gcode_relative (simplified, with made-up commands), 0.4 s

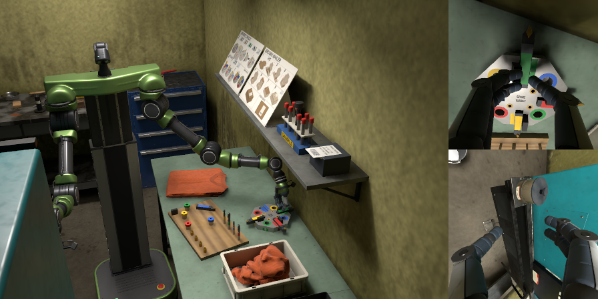R 776 -345 227, 67 -7 -74, 73 -7 68, 70, tips 0 -44 146, 12 43 147, -12 43 147. L 464 766 64, 1 2 -100, 100 7 1, 9, tips 0 17 145, 12 -9 143, -12 -9 143. Base. Camera 2133 -183 1386, -83 31 -46, 36 93 -1

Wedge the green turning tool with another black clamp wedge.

T1 G91 G1 X0.3 Y-0.2 Z-0.3 A0.0 B0.0 C0.0 S70.3
T2 G91 G1 X0.0 Y0.0 Z0.0 A0.0 B0.0 C0.0 S37.8
T2 M100 (index) 0.0 -7.2 0.8
T2 M100 (middle) 0.0 -7.2 0.8
M100 (base) 0.1 -0.1 -0.1
